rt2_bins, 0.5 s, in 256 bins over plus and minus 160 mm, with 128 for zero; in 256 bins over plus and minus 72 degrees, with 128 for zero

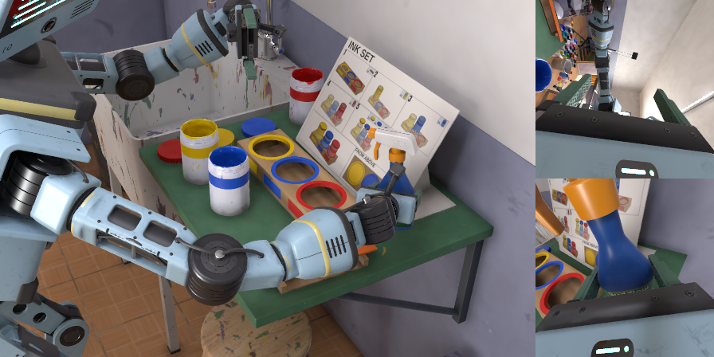R 738 -369 976, 73 60 -32, 64 -76 5, 79. L 572 -34 1194, -34 -94 0, 1 -1 100, 110. Base. Camera -45 -1295 1854, 38 72 -58, 89 -46 0

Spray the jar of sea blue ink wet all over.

0 130 118 121 132 132 125 94 128 128 128 128 128 128 0 128 128 128
